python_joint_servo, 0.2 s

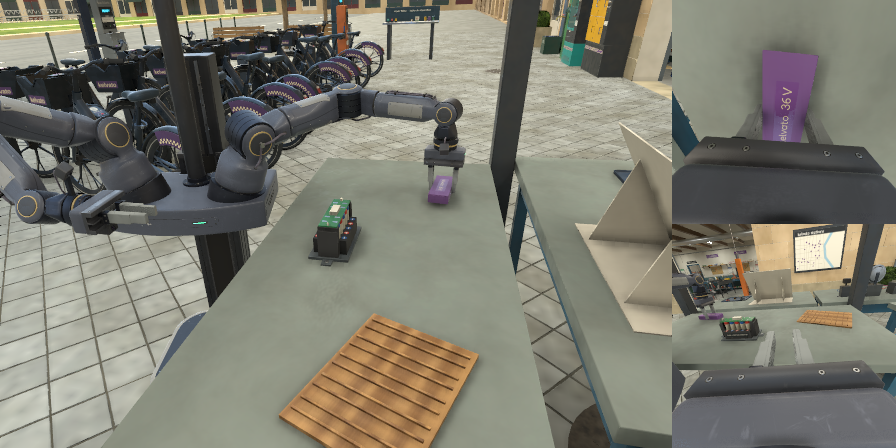R joints 23 53 37 110 73 41 28, 459 66 175, 12 99 -4, 99 -12 0, 25. L joints -50 -67 -83 65 -81 88 -81, 10 748 29, 0 0 -100, -34 -94 0, 56. Torso joints 519. Base. Camera 1221 464 529, -89 -3 -45, -1 100 -4
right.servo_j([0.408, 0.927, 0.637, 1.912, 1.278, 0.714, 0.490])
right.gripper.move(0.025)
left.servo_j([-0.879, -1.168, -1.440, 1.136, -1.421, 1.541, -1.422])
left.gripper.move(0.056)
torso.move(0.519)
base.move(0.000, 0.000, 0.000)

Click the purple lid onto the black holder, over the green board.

right.servo_j([0.409, 0.928, 0.637, 1.911, 1.278, 0.715, 0.490])
left.servo_j([-0.837, -1.110, -1.386, 1.246, -1.377, 1.586, -1.323])
left.gripper.move(0.044)
